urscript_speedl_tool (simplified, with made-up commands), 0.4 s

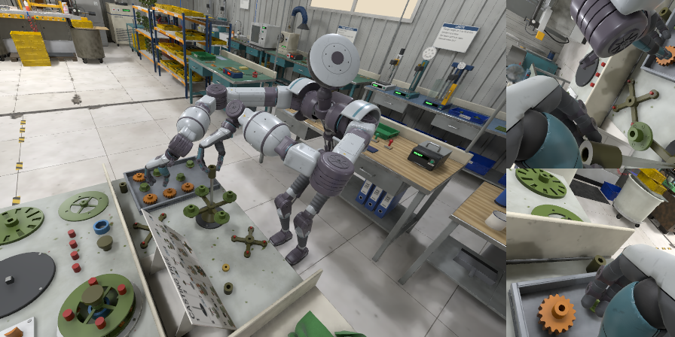R -373 768 901, 0 100 -1, -99 0 17, 41, tips 21 28 153, 34 89 155, 9 89 155. L -102 580 807, 13 91 -39, 94 1 35, 24, tips 21 -35 153, 34 -80 155, 9 -79 154. Base. Camera 1643, 7 57 82, 99 -12 0

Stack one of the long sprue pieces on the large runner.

right: speedl(in_tool([0.000, 0.000, 0.000, 0.00, 0.00, 0.00]), a=5)
right: rq_move(169)
right: set_thumb([0.000, 0.000, 0.000])
right: set_index([0.000, 0.000, 0.000])
right: set_middle([0.000, 0.000, 0.000])
left: speedl(in_tool([0.009, 0.000, 0.018, 0.00, 0.00, 0.00]), a=5)
left: rq_move(236)
left: set_thumb([0.000, 0.000, 0.000])
left: set_index([0.000, 0.000, 0.000])
left: set_middle([0.000, 0.000, 0.000])
set_base([0.000, 0.000, 0.000])
